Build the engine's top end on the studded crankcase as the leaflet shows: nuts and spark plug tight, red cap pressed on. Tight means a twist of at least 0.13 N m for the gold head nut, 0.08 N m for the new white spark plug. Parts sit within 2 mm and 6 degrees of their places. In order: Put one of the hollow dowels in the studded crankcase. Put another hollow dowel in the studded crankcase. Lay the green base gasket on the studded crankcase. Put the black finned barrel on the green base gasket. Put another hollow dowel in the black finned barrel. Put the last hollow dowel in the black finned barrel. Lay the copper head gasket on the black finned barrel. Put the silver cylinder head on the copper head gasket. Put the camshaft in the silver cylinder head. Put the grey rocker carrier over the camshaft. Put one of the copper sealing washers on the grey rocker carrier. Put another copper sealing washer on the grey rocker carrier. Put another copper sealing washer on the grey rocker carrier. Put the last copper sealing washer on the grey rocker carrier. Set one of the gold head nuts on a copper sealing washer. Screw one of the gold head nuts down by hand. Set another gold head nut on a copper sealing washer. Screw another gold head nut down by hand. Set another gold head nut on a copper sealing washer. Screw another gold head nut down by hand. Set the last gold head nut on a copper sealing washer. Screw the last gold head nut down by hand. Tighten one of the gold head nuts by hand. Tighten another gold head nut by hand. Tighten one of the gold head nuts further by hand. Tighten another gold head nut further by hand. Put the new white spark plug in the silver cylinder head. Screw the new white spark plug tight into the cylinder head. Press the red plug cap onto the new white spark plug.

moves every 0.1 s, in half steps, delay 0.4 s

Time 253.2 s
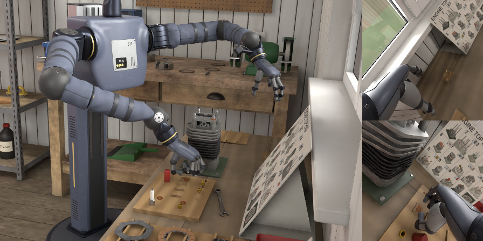C517 R513655580500600499600500492015t518525606i517568607m507543574r490540566l479539560e416577563 L588605671499600500426499568094t515508624i524399625m506399625r490459566l479461560e552554766

hold
R499502501i500501501
hold
Rt500504500i500497501
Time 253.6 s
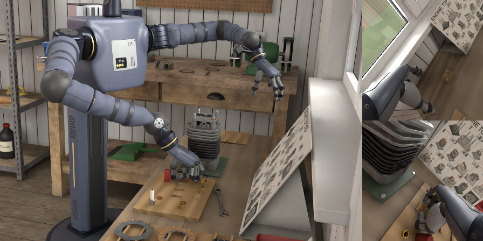C517 R513658580500600500600500492015t518525606i517568607m507543574r490540566l479539560e417579564 L588605671499600500426499568094t515508624i524399625m506399625r490459566l479461560e552554766

Rt500505500i500496501
hold
Ri501495500
Ri501495500
Rt500501500
Rt500502500
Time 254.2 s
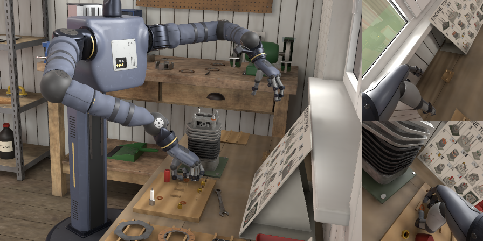C517 R513658580500600500600500492010t518530606i518565607m507543574r490540566l479539560e417579564 L588605671499600500426499568094t515508624i524399625m506399625r490459566l479461560e552554766

Rt500503500
Rt500500499
Rt500502499i500497499m500500498r500500498l500500498
Ri500496499m500500497r500500497
